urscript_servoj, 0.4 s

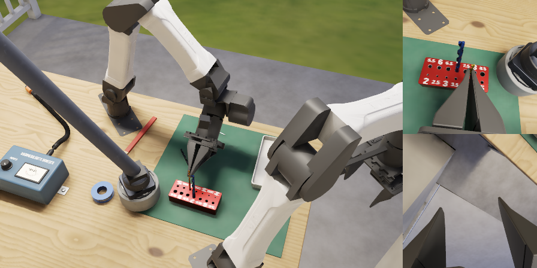R joints 0 24 76 80 89 0, 395 -296 116, 0 2 -100, 1 100 2, 75. L joints 54 16 121 38 36 97, 115 -57 81, -63 -51 -58, -64 77 0, 3. Camera -107 -538 819, 31 58 -75, 88 -48 -2
servoj([-0.0017, 0.4149, 1.3304, 1.3915, 1.5479, 0.0077]) # right
rq_move(0) # right
servoj([0.9496, 0.2809, 2.1044, 0.6673, 0.6262, 1.6854]) # left
rq_move(246) # left

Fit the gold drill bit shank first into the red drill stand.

servoj([0.9575, 0.2808, 2.1084, 0.6480, 0.6295, 1.7007]) # left
rq_move(255) # left
